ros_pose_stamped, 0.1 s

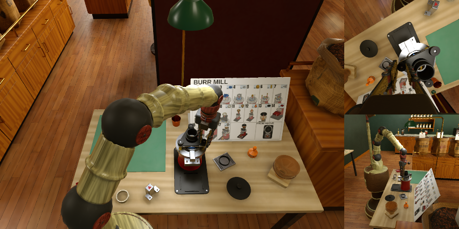R 239 -524 233, -1 0 -100, 79 61 0, 25. Base. Camera -230 -119 1084, 59 -31 -75, -47 -88 -1
pose: {position: {x: 0.2386, y: -0.5245, z: 0.2326}, orientation: {x: -0.443, y: -0.897, z: 0.001, w: 0.002}}
gripper: {position: 0.0254}
base: {forward: 0.0000, left: 0.0000, turn_left: 0.000}

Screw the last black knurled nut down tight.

pose: {position: {x: 0.2391, y: -0.5247, z: 0.2330}, orientation: {x: -0.450, y: -0.893, z: 0.003, w: 0.000}}
gripper: {position: 0.0404}
